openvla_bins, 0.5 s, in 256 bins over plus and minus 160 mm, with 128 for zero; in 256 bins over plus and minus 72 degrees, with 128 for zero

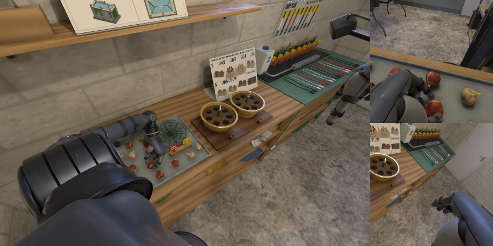R 363 -38 355, 0 68 73, 68 -54 50, 96, tips 15 -12 123, 21 106 124, 4 106 125, -13 107 122, -28 104 102. L -163 197 717, -41 87 26, -87 -47 18, 16, tips 15 -25 123, 16 -69 124, 6 -44 73, -10 -40 65, -22 -39 59. Base. Head 43 47. Camera 697, 0 -68 -74

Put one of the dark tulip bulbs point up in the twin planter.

128 128 128 128 128 128 255 128 128 128 128 128 128 128 128 128 128 128 128 128 128 128 128 134 135 128 128 128 67 128 131 129 128 124 129 128 128 129 128 128 129 128 128 129 128 128 128 128 128
